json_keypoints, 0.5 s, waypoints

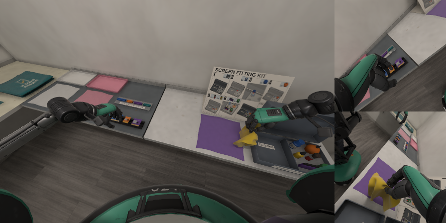R 339 -413 153, 1 -1 -100, 32 95 0, 1, tips 14 35 125, 21 51 126, 4 51 126, -13 47 122, -28 49 109. L 405 225 165, 0 -1 -100, -91 42 0, 30, tips 15 -25 124, 21 -70 125, 4 -69 126, -13 -70 122, -28 -72 109. Base. Camera 93 -4 604, 64 -3 -77, -5 -100 0
{"right": {"points": [338.2, -411.9, 273.4, 336.0, -422.6, 153.4, 342.7, -402.6, 153.3], "thumb": [14.5, 35.2, 124.6], "index": [20.8, 51.4, 125.6], "middle": [4.2, 51.2, 125.7], "ring": [-12.7, 46.8, 122.1], "little": [-28.0, 49.4, 109.4]}, "left": {"points": [405.2, 225.4, 284.9, 382.4, 235.3, 164.9, 427.4, 214.3, 164.9], "thumb": [14.9, -24.7, 124.3], "index": [21.2, -69.5, 125.2], "middle": [3.7, -69.3, 125.6], "ring": [-12.7, -69.7, 121.8], "little": [-27.6, -71.5, 109.4]}, "base": [0.0, 0.0, 0.000]}

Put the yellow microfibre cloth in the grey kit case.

{"right": {"points": [290.3, -558.1, 182.0, 287.2, -568.3, 62.1, 293.5, -549.3, 61.9], "thumb": [16.3, 52.3, 118.8], "index": [20.0, 43.5, 122.4], "middle": [4.2, 47.0, 123.9], "ring": [-12.7, 47.2, 122.0]}, "left": {"points": [405.4, 225.3, 284.8, 382.5, 235.3, 164.9, 427.6, 214.1, 164.8], "thumb": [15.0, -24.6, 124.3], "ring": [-12.6, -69.4, 121.7]}}
